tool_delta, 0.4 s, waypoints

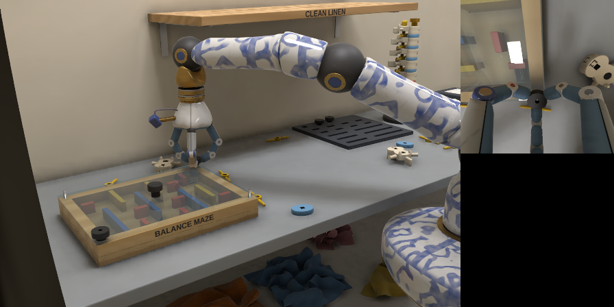R -93 381 1083, 0 100 0, 2 0 100, 24, tips 0 -20 132, 17 10 131, -18 9 131. Base. Camera 433, -1 32 95, 100 3 0

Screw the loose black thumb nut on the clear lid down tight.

R500500499500500611485t500503498i495498497m505497497 B500500500
